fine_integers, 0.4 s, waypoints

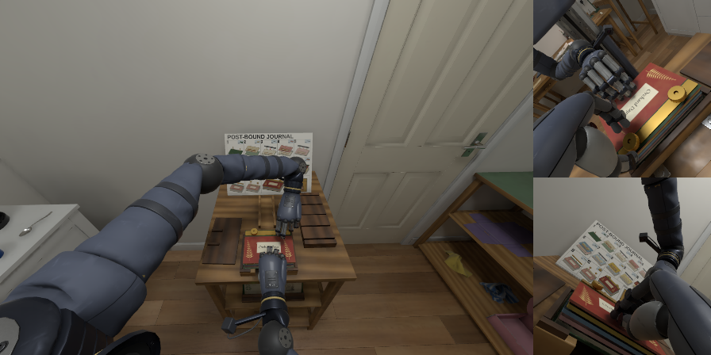R 398 120 77, 68 25 -69, 65 24 72, 0, tips 12 49 122, 22 49 125, 3 53 128, -13 46 121, -28 49 109. L 507 94 95, -8 -1 -100, 99 9 -8, 33, tips 16 -23 124, 23 -71 126, 6 -71 125, -10 -40 66, -21 -39 59. Base. Camera 131 27 632, 74 25 -63, 32 -95 0
39820,12014,7672,14518,20822,8956,0,1203,4923,12171,2170,4861,12477,322,5285,12754,-1273,4639,12096,-2785,4855,10944,50666,9423,9521,-20854,-22806,899,3346,1560,-2261,12441,2340,-7112,12563,649,-7102,12511,-955,-4002,6605,-2129,-3890,5948,0,0,0

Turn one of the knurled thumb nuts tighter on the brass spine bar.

39848,12050,7378,14555,20861,8894,0,1519,4831,12148,2107,4496,12364,395,4667,12493,-1267,4610,12084,-2776,4851,10944,49372,13505,10375,-15849,-26649,1076,3362,1548,-2180,12403,2343,-7104,12565,651,-7083,12505,-956,-4005,6613,-2108,-3887,5908,-3,-1,-1
